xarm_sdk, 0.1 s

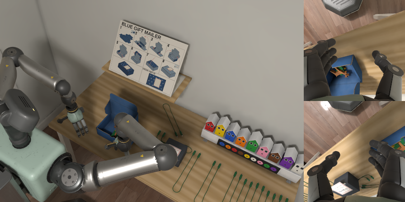R 396 -215 915, 1 8 -100, 52 85 7, 68, tips 0 -44 145, 23 42 146, 0 42 146, -23 42 147. L 403 94 904, -2 -11 -99, 43 90 -11, 85, tips 0 52 145, 23 -50 147, 0 -50 147, -23 -50 146. Base. Camera -225 -721 2243, 57 32 -75, 52 -85 3
right.set_servo_cartesian([395.8, -215.0, 915.1, 175.9, -1.5, 148.9])
right.set_gripper_position(459)
right.move_thumb(0.0, -43.8, 145.1)
right.move_index(23.0, 41.8, 146.4)
right.move_middle(0.0, 42.0, 146.1)
right.move_ring(-23.0, 42.2, 146.9)
left.set_servo_cartesian([403.5, 93.8, 903.5, -173.7, 1.9, 154.8])
left.set_gripper_position(571)
left.move_thumb(0.0, 52.2, 145.2)
left.move_index(23.0, -49.9, 146.9)
left.move_middle(0.0, -50.2, 147.0)
left.move_ring(-23.0, -49.7, 146.5)
base.move(0.0, 0.0, 0.0)

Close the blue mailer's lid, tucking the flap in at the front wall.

right.set_servo_cartesian([401.5, -213.0, 924.1, 175.1, -2.3, 146.2])
right.set_gripper_position(452)
right.move_thumb(0.0, -42.2, 145.1)
right.move_index(23.0, 40.4, 146.9)
right.move_middle(0.0, 40.6, 146.6)
right.move_ring(-23.0, 40.6, 146.9)
left.set_servo_cartesian([411.8, 95.8, 903.5, -170.7, 2.1, 155.2])
left.set_gripper_position(564)
left.move_thumb(0.0, 50.4, 145.3)
left.move_index(23.0, -49.4, 146.9)
left.move_middle(0.0, -49.8, 146.9)
left.move_ring(-23.0, -49.4, 146.4)
base.move(0.1, -0.2, 0.0)
